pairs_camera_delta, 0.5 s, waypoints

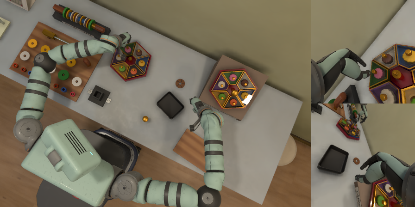R 177 13 1143, -3 16 99, -31 -94 14, 10, tips 12 23 104, 13 56 105, 5 36 62. L -149 -307 1237, -2 15 99, -54 83 -14, 6, tips 13 -26 103, 13 -53 104, 5 -36 61. Base. Camera 1279, 2 -16 -99

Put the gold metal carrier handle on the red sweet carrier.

R: position x=+0 y=+0 z=+1 grip=+1 thumb thumb_x=+0 thumb_y=+0 thumb_z=+0 index index_x=+0 index_y=+0 index_z=+0 middle middle_x=+0 middle_y=+0 middle_z=+0 | L: position x=+0 y=-1 z=-10 rotation rx=-0.1 ry=-0.1 rz=+0.0 grip=+10 thumb thumb_x=+0 thumb_y=+8 thumb_z=+1 index index_x=-1 index_y=-7 index_z=+2 middle middle_x=+0 middle_y=-1 middle_z=+4 | base forward=+0 left=+0 turn_left=+0.0
